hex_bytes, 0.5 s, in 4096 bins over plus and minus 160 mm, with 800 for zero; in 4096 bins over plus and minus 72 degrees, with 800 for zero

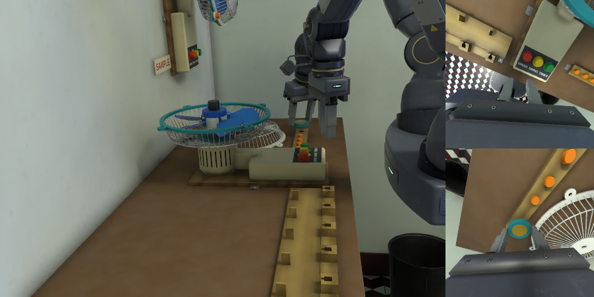R 204 355 1298, -11 96 25, -91 0 -42, 49. L 205 286 938, 0 100 0, -13 0 99, 28. Base. Camera 407, -2 31 95, 100 8 0

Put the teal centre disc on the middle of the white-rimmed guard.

589C5F71076D80C6419BE800800800800800800BF8800800800
